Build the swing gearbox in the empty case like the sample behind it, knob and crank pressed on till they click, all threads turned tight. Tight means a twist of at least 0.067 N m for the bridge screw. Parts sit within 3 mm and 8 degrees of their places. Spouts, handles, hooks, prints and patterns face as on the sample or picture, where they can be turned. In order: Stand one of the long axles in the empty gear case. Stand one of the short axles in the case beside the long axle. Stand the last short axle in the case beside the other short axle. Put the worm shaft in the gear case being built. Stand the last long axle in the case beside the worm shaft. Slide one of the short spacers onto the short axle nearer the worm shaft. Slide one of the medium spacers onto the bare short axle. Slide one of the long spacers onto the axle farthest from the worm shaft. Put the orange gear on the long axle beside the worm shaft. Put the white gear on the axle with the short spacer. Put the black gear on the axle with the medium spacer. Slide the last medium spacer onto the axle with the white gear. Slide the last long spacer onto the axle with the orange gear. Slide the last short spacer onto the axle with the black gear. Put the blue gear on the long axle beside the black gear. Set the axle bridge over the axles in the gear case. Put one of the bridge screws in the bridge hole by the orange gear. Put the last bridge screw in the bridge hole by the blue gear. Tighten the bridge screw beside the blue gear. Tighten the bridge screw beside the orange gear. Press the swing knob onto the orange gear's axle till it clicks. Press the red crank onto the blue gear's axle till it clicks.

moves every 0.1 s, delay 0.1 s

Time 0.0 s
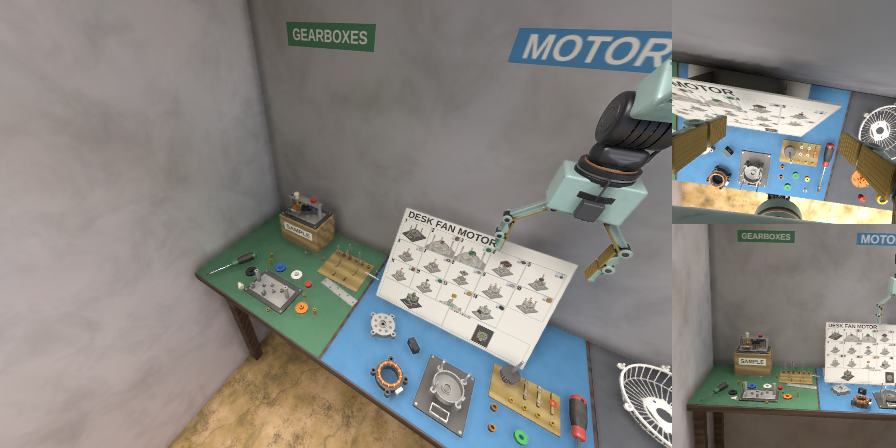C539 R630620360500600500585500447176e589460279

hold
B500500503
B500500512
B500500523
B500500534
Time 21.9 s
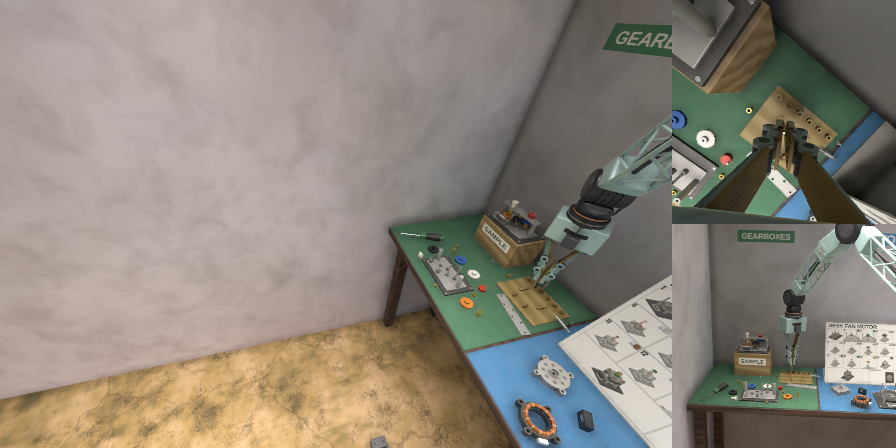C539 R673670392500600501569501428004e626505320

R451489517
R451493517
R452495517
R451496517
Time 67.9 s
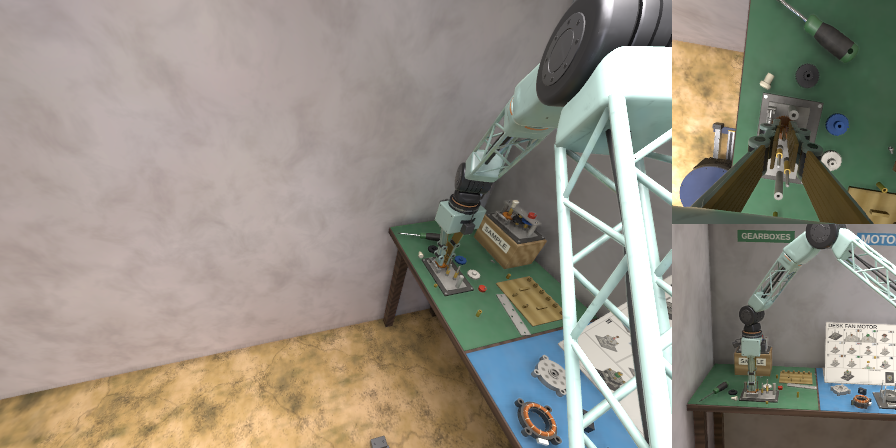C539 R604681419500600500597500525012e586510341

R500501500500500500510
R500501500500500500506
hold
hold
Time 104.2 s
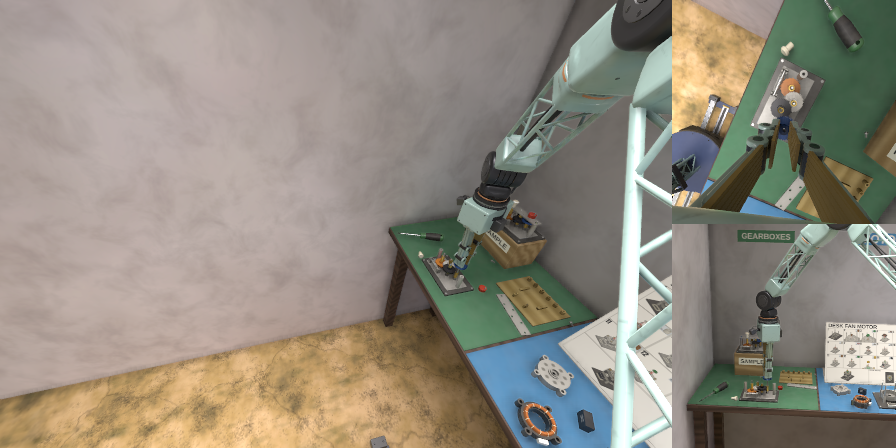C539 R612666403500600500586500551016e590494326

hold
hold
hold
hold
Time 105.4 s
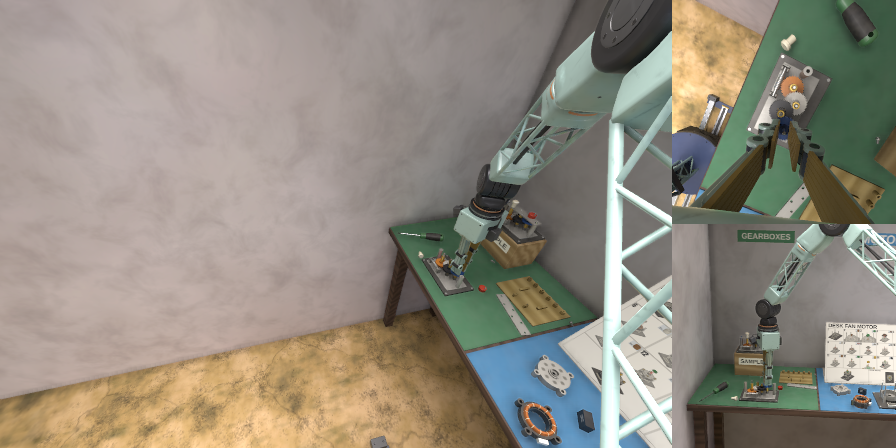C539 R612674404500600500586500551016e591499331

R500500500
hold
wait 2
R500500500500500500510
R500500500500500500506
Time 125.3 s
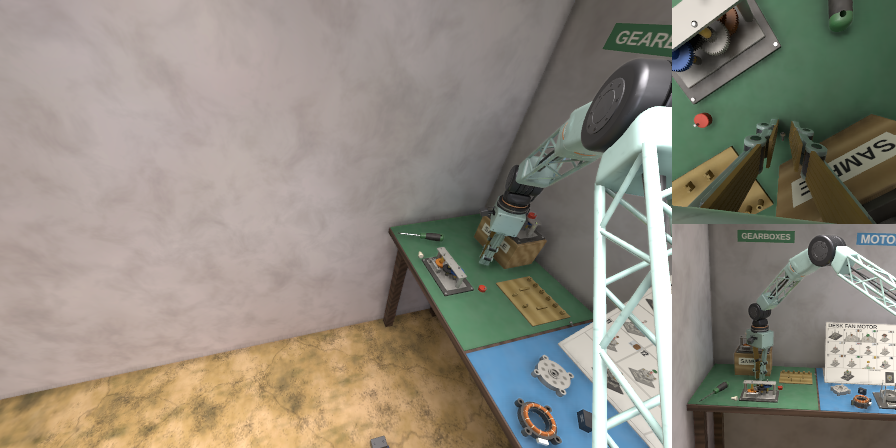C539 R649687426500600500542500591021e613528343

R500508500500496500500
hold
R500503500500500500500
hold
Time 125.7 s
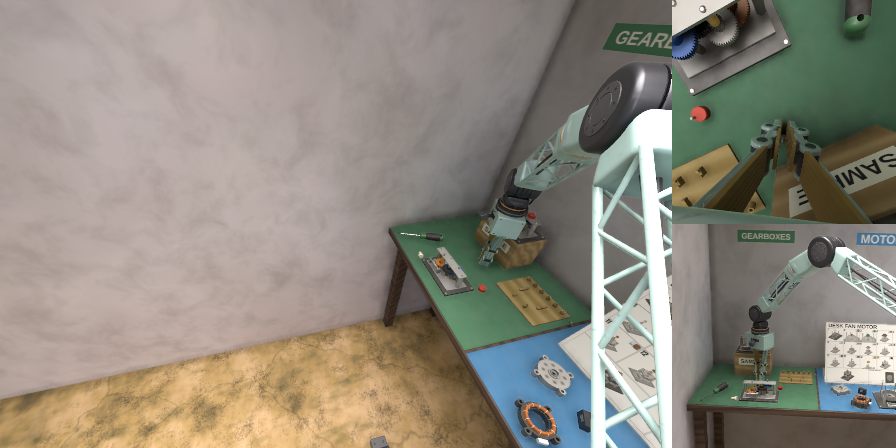C539 R649689426500600500536500593007e613529343

hold
R497494500502501505500
R494485500505501511500
R490479499508501515500
R485481500509502518500
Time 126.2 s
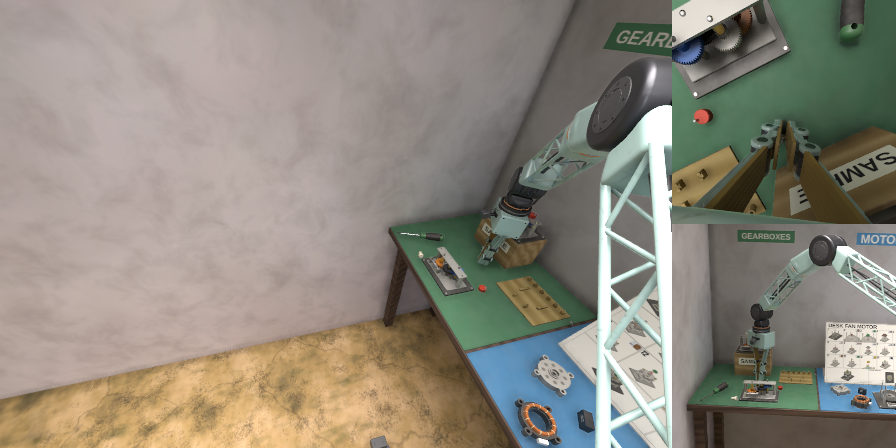C539 R648686426494600503536500593007e615526341

R482483501509502519500
R481484501509501520500
R480484501509501520500
R480485500509502520500
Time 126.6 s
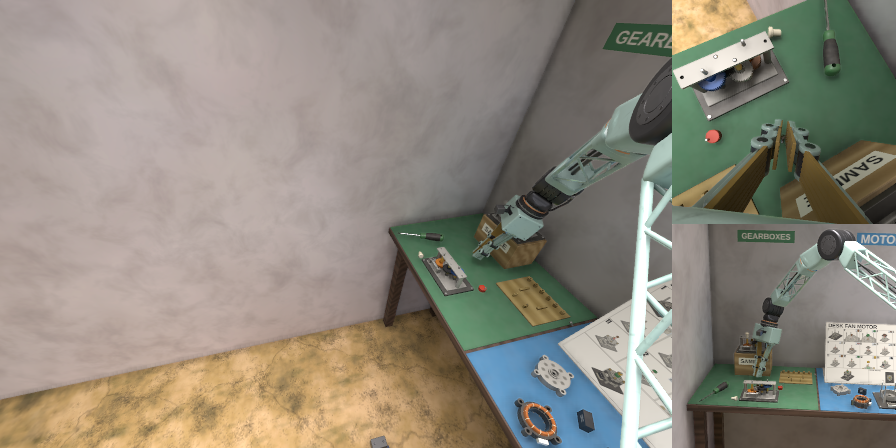C539 R640679426471594516539497592007e623522334

R479486500509502521500
R479486501509501521500
R479487501508501520500
R478488500508501520500
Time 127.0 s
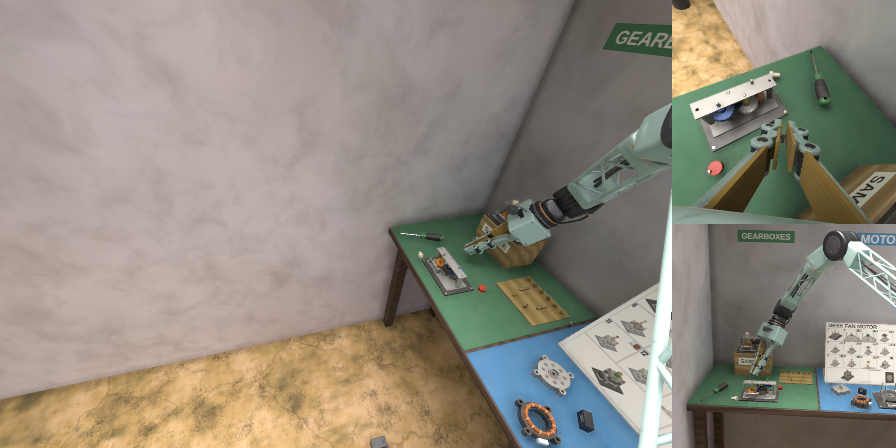C539 R631673426447580528542496591007e630523331

R478489500509501520500
R479489500509501521500
R478490500509501521500
R477492500508500520500
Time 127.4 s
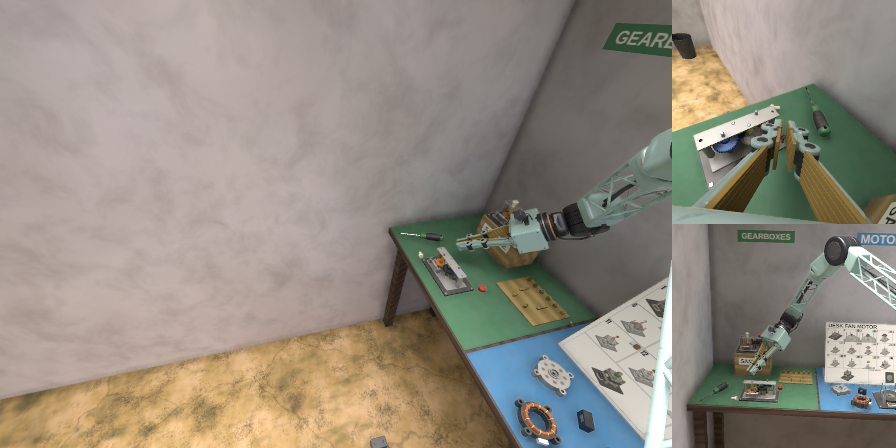C539 R622668426429560537544497590007e637529330

R477493500508500520500
R478496500508501520500
R483504500508501518500
R488509500507500515500
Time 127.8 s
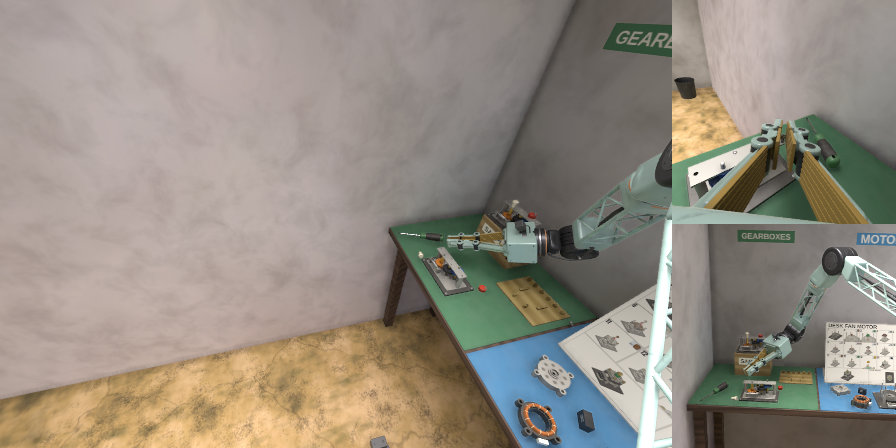C539 R611665426417535543546499589007e642540333

R494508500504500509500
hold
hold
hold
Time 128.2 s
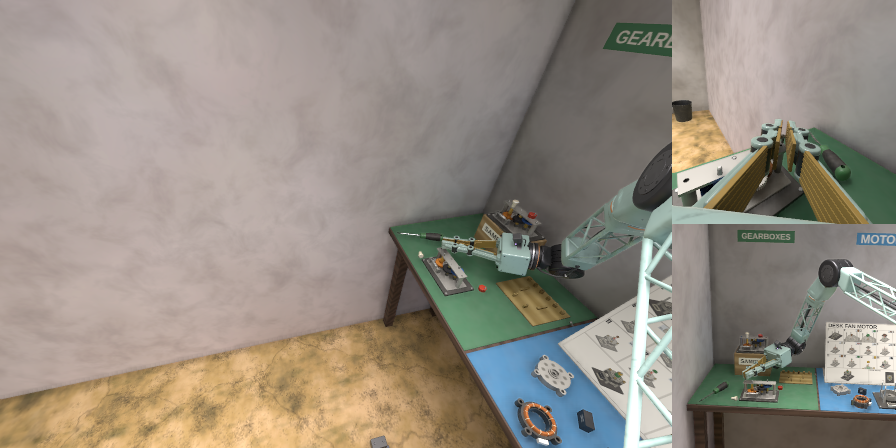C539 R608668426413520545546500589007e645552336

hold
R499502500
R498504500
R498505500
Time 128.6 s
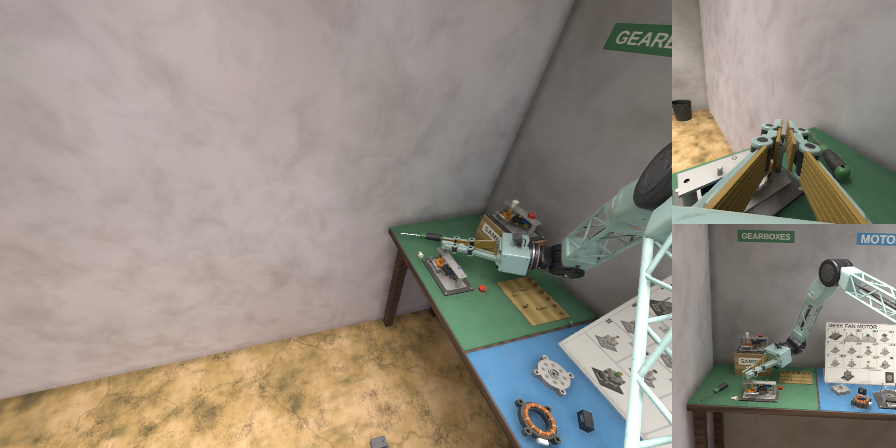C539 R608668426413521545546500589007e645551336

R499506500
R500506500
R500505500
hold
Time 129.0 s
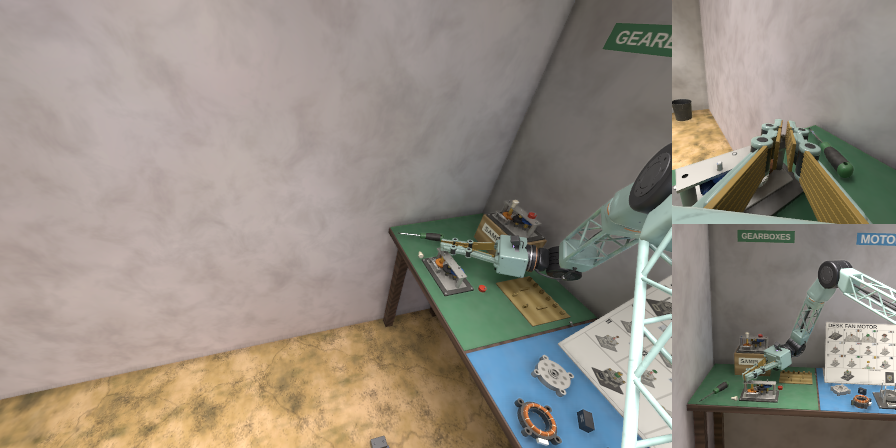C539 R608671426413520545546500589007e645553337

hold
hold
hold
hold
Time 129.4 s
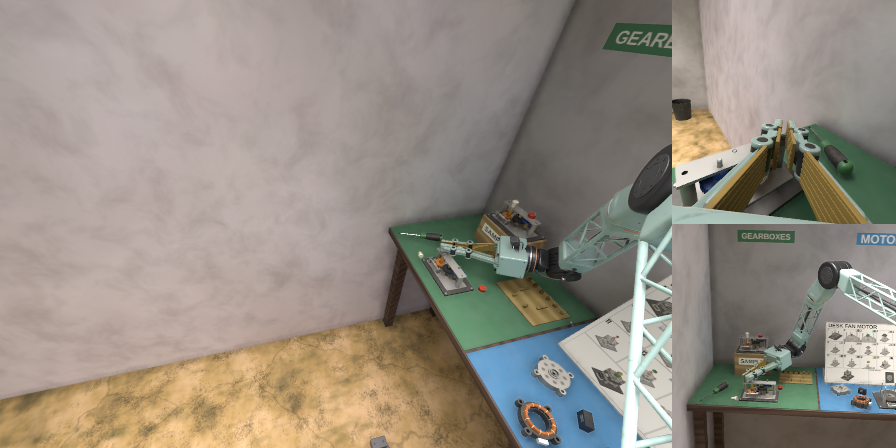C539 R608672426413521545546500589007e645554337

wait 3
R499499500500500500515
hold
hold
R499500500500499501500
hold
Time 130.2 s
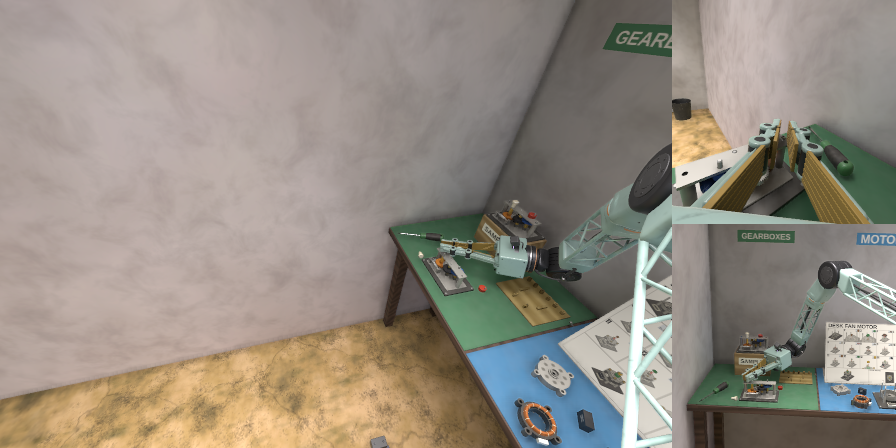C539 R608672426413521545546500589019e645554337

R500500500500500500500
R501494498499500499500
R503483495496500498500
R509478487491501495495
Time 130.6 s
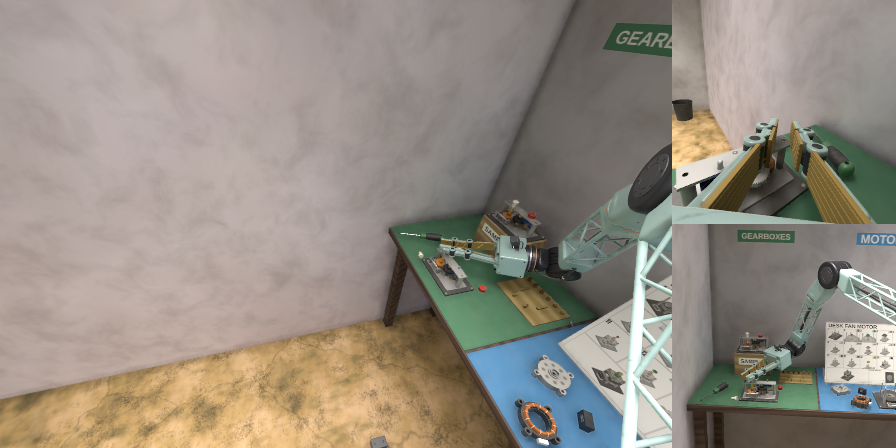C539 R608671426413521545546500589022e645553337

R517483475484501492500
R526491467480501490500
R530497465479501489500
R532501466479502488500
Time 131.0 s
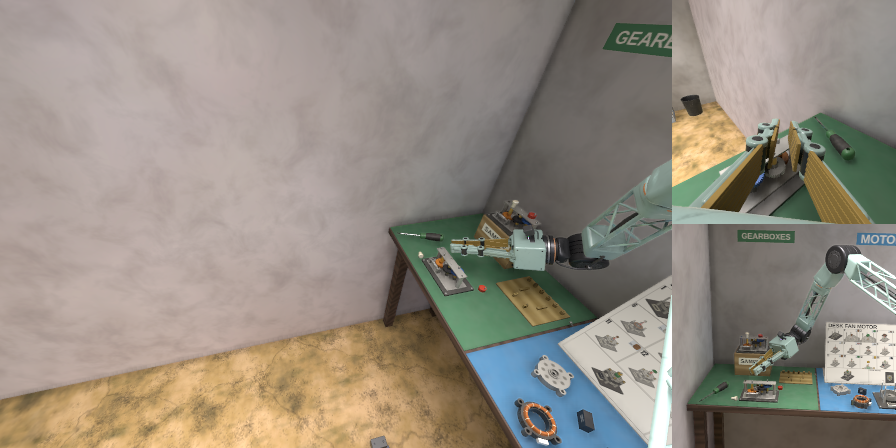C539 R615664416417538541549514586017e644535328

R533503467479502487500
R534504468479503487500
R535505470479504487500
R535506471480504486500
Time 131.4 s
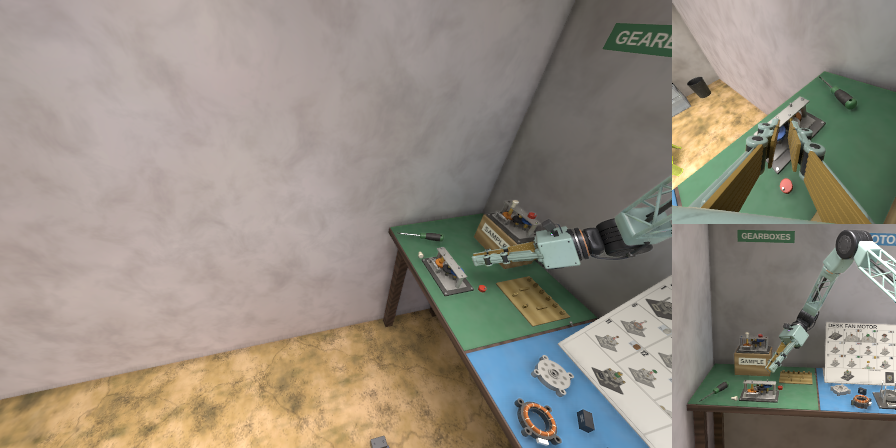C539 R629664401427561531557530576017e644520319

R536507471480504485500
R537507472480505485500
R538508473480506485500
R539508474481507484500
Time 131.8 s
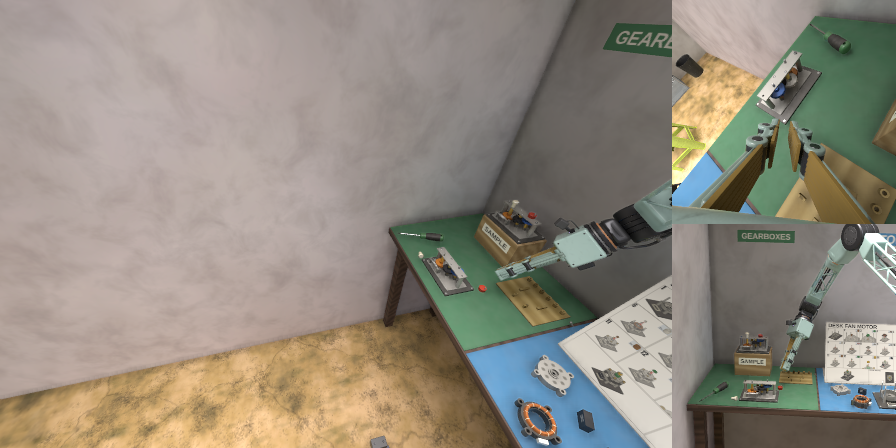C539 R645667389442580516570538561017e642512314

R539508474482507483500
R539509475482507483500
R540510476483508483500
R540511477484508482500
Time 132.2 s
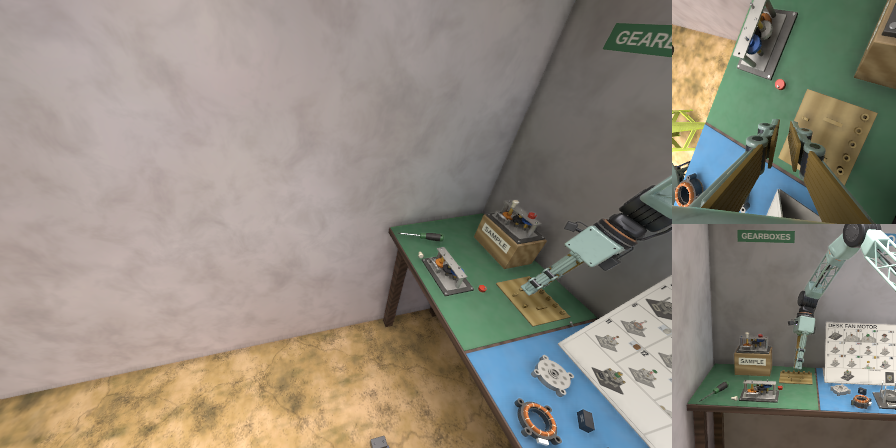C539 R662670377462592500584535542017e640509313

R540512478484508481500
R540513479484508481500
R540515480485508480500
R536517483487507481500
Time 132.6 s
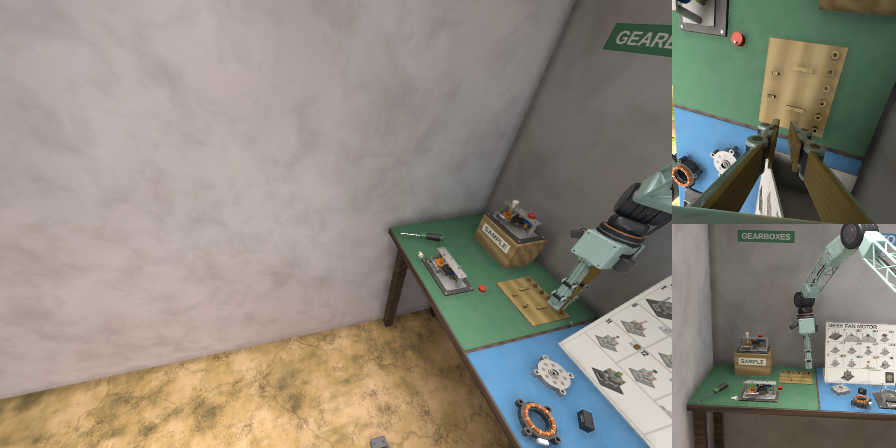C539 R679675367483597483595521523017e640512315

R528518487489506483500
R518516492492504487500
R508508497496501492500
R502502500
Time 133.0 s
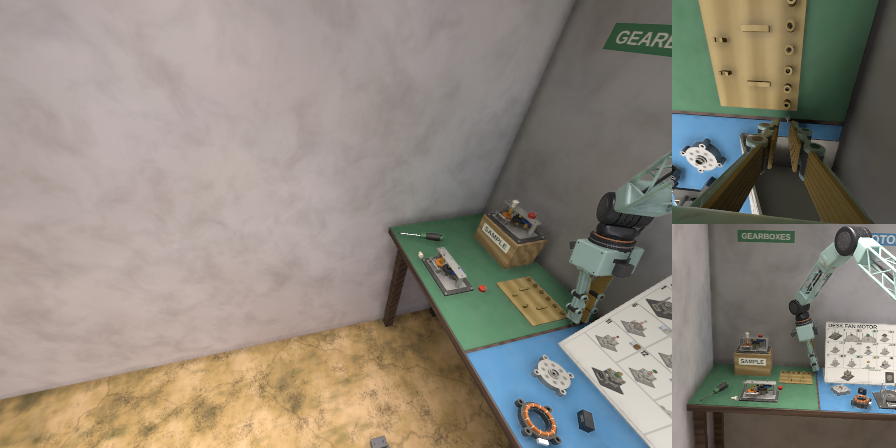C539 R691682361501595469599503511017e640518321

hold
hold
hold
hold
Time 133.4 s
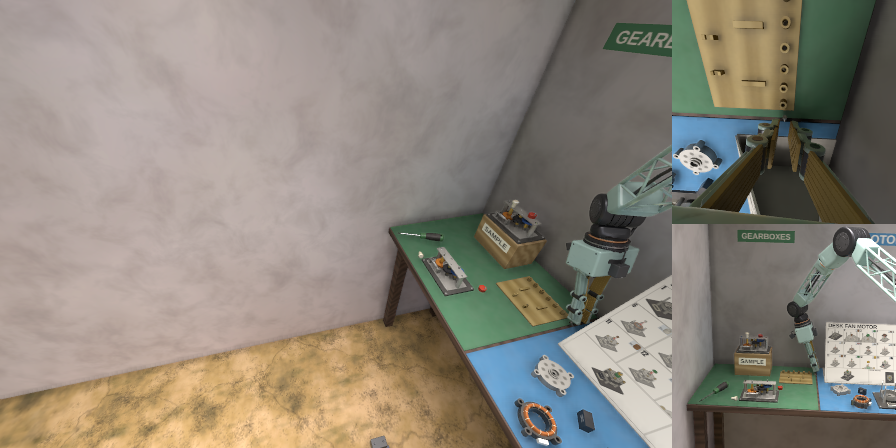C539 R692682361504595468599500512017e638519322

R500501499
hold
hold
hold
R500507499500497500500
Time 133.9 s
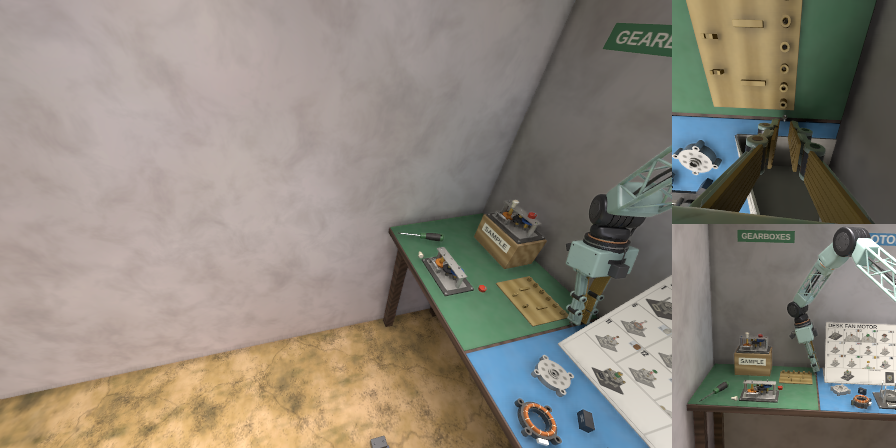C539 R692683361504595468599500512017e638519322

R500514499500494500500
R500516499499495500500
R500511500
R500505501
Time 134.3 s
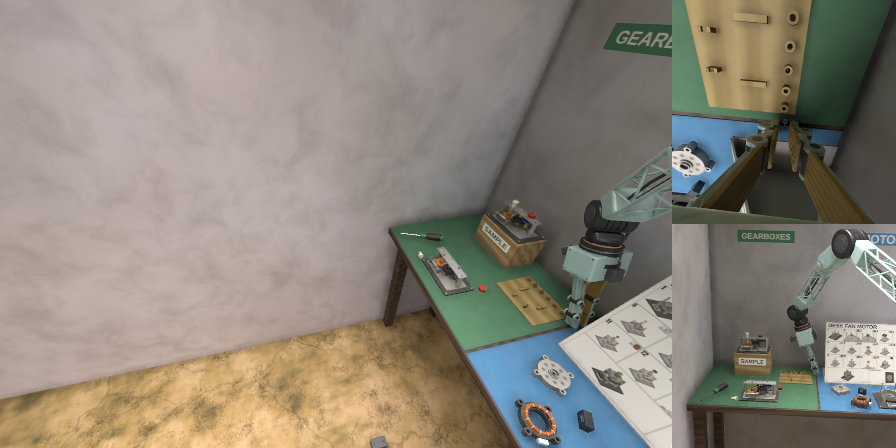C539 R692687361506594467598500518017e639521324

R500503500501500500491
R501503500501500500491
R501503500500500500491
R500503500
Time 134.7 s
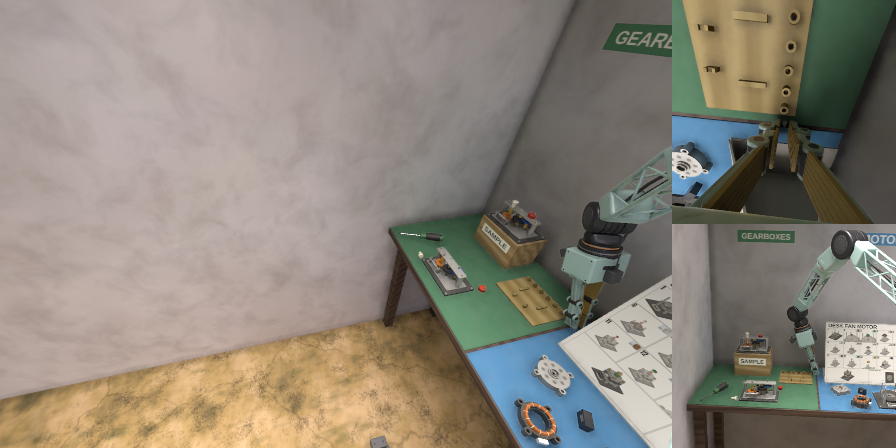C539 R692688361506595468598500518009e639522324

hold
hold
hold
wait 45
R494492500
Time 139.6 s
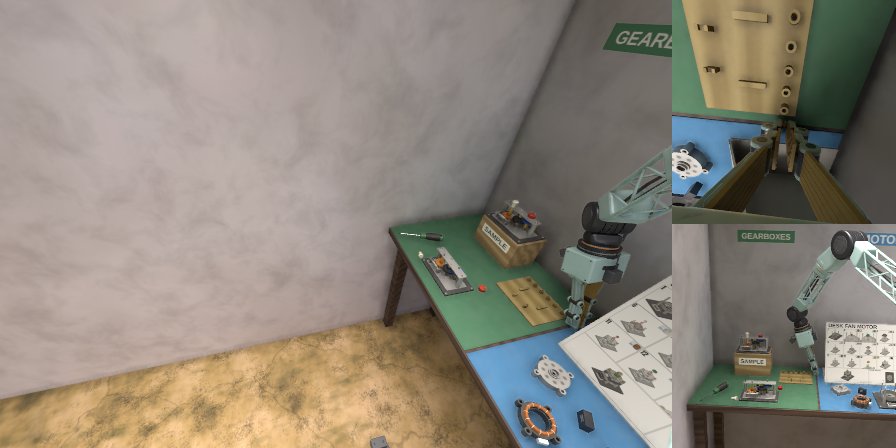C539 R692688361506594467598500518008e639522324

R486482500
R472479501
R460485502
R454491502
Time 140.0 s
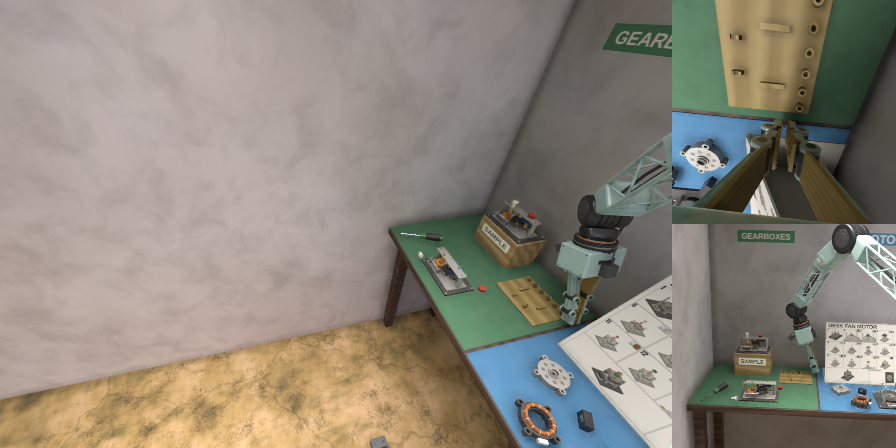C539 R683682361506595468598500518008e634516323

R453495501
R452501501
R452505501
R457510501
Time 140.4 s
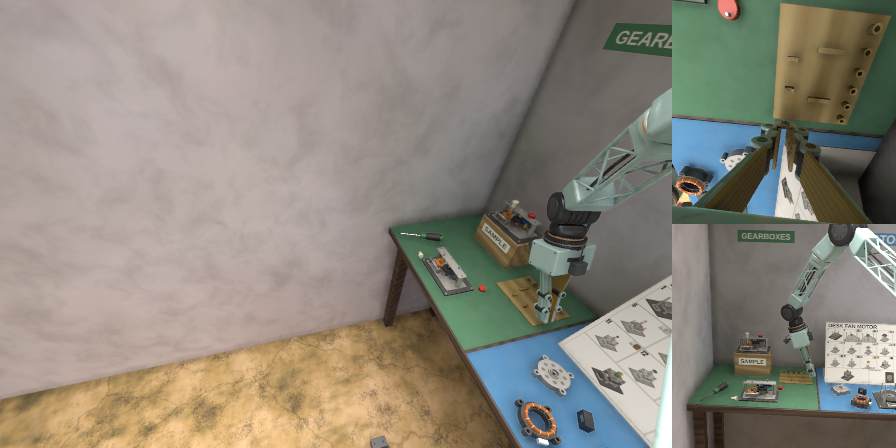C539 R662681361507594468598499519008e621508325

R464516500
R478518500
R492516501500501502513
R499509500
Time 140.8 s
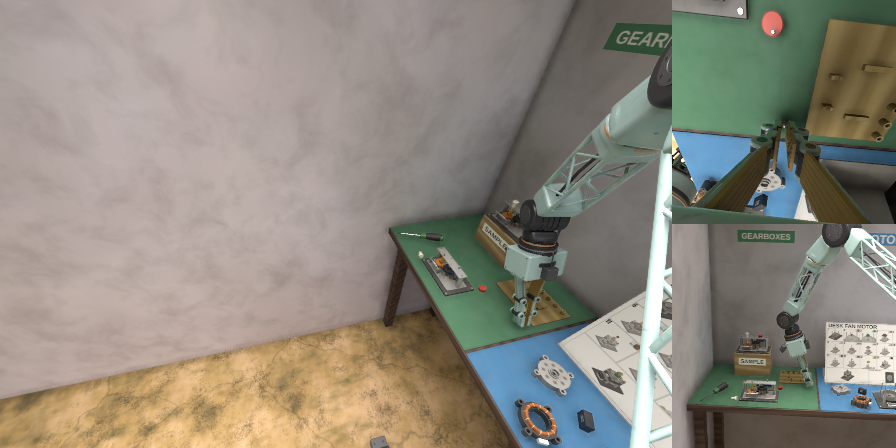C539 R649687362507594467598499518008e614509330

hold
R500502499
R501502500501500501500
R500497502505500501500
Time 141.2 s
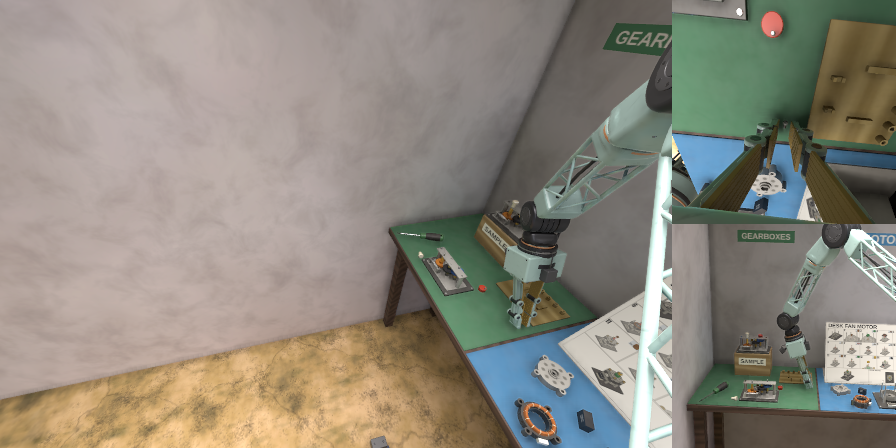C539 R649688362506595468598500518021e615510330

R500493504510500502500
R499492506514499503500
R499496506516499504500
R499498506516500504500
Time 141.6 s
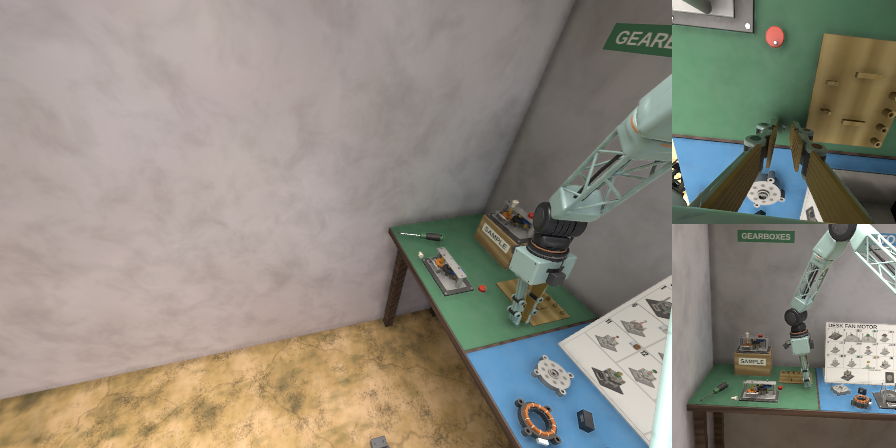C539 R648686364503599483598500519021e615504324

R500498506514500503500
R501498504509500502500
hold
R500501500
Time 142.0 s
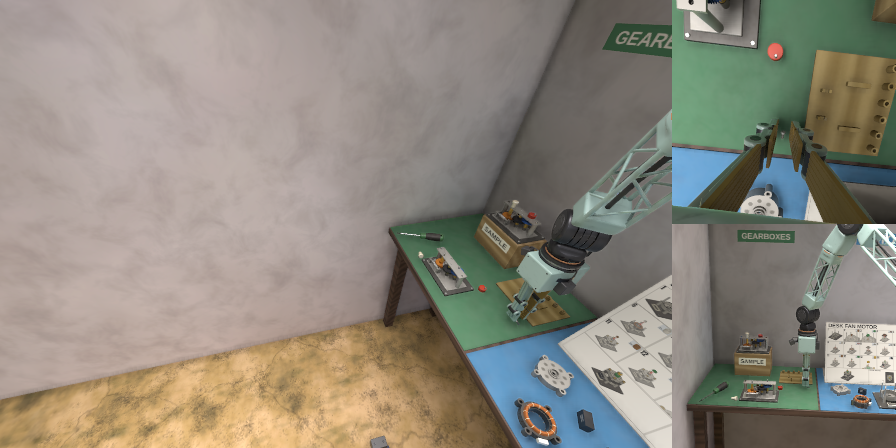C539 R648685366500600499598500519021e618498317

hold
hold
R500505501500499500500
R499509501500498500500
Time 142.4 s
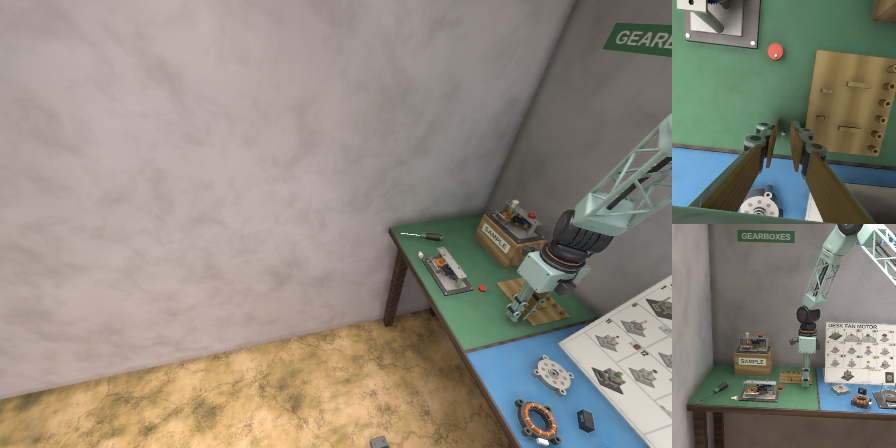C539 R648686366500600500598500519021e619498317

R500511500500498500500
R500508500
R500504500
hold
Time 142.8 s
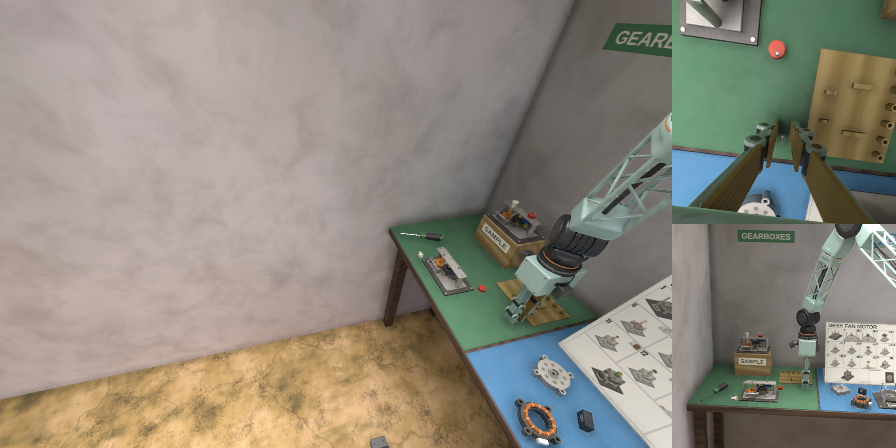C539 R648689366500600500598500522021e620500319

R500503500500500500490
R500503500500500500490
R500503500500500500490
R500502500500500500485
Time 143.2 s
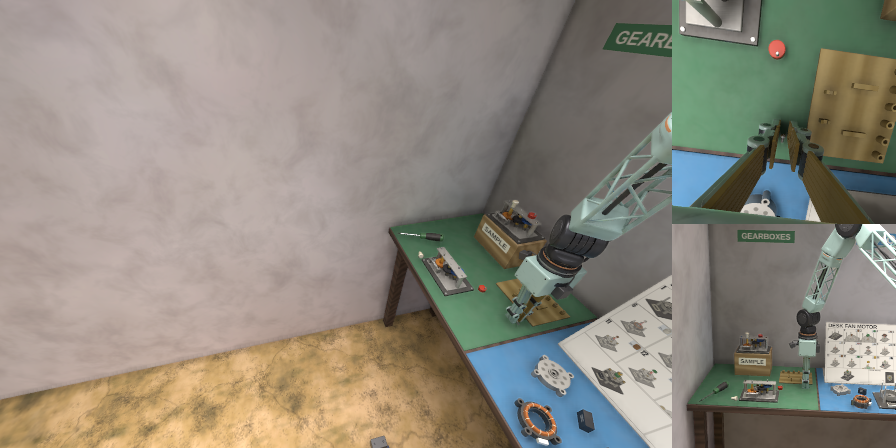C539 R648689366500600500598500522011e620500319

hold
hold
hold
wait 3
R499494502504501497500
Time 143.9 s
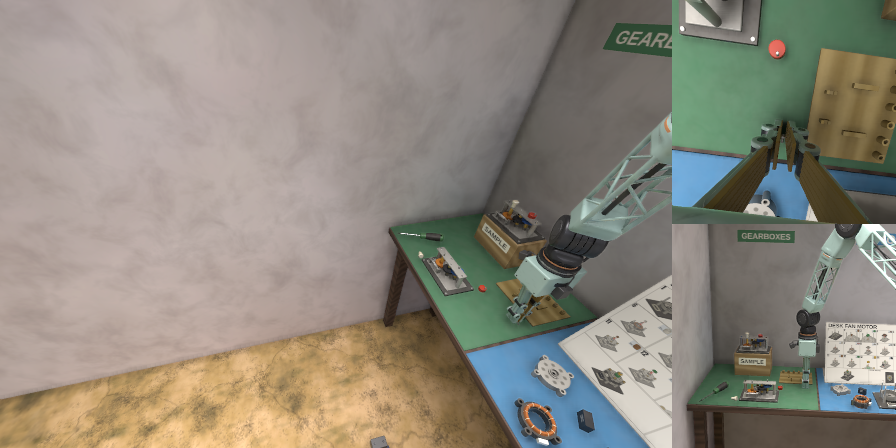C539 R648689366500600500598500522007e620500319

R497486503509501494500
R493482504514501492500
R491484507516501492500
R488485509516501492500
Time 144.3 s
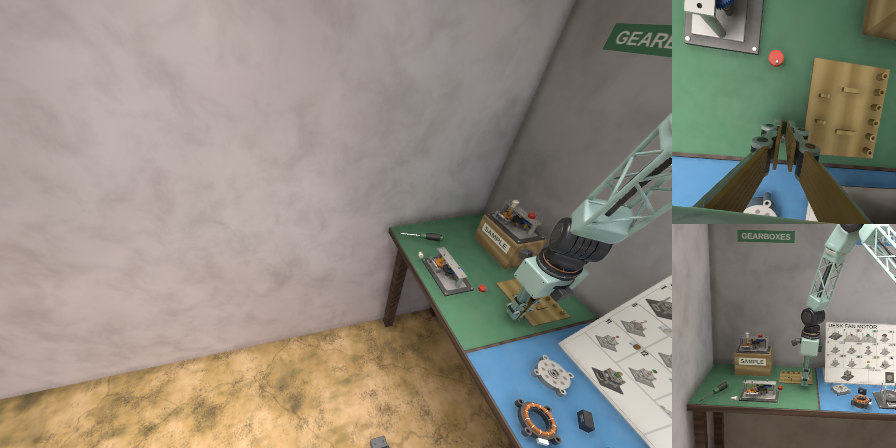C539 R647685367508599512598490520007e616494315

R486485510517500493500
R485487511518500495500
R483487512518500496500
R482488512519500498500
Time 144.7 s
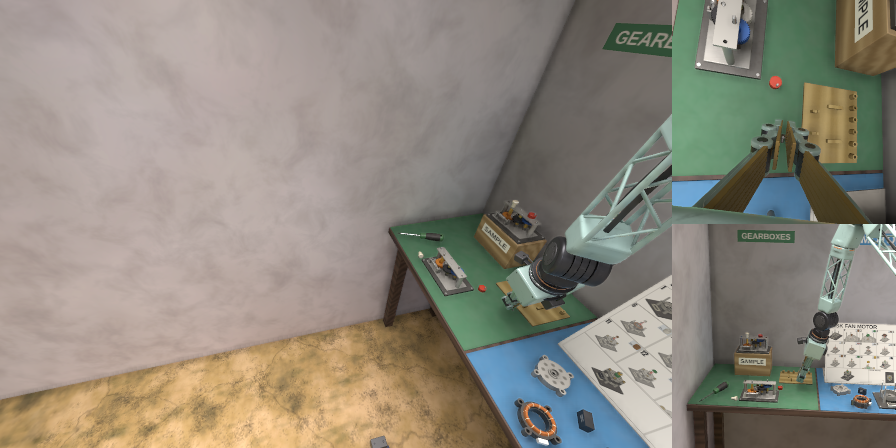C539 R641678371519591537596475514007e610488311

R482488513520499499500
R483489514520498501500
R482489514520498503500
R482490514520497504500
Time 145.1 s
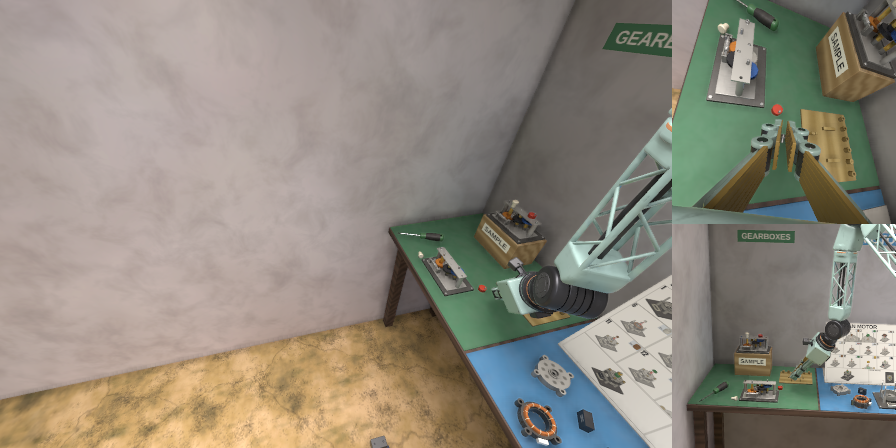C539 R634672377521577560595469506007e610490314

R481491514520496505500
R481492514520495507500
R480493514520495509500
R481494515520494510500
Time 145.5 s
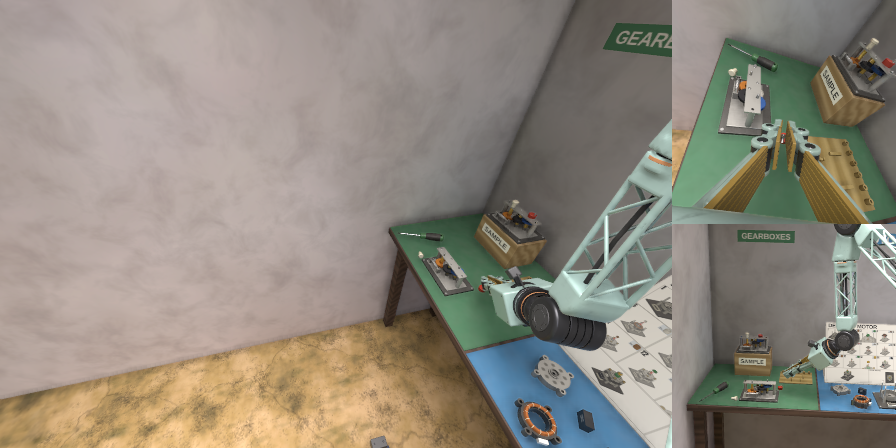C539 R625668382515559579597474501007e616500320

R481496514519493511500
R482498513519492512500
R482501513518491512500
R487508510516492511500
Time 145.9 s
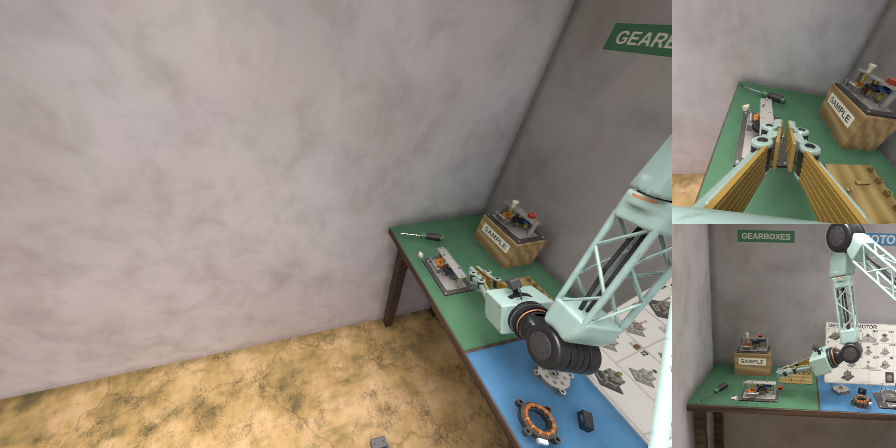C539 R617665388501538592599489504007e627516328

R492513506513493509500
R497511502508496505500
hold
hold
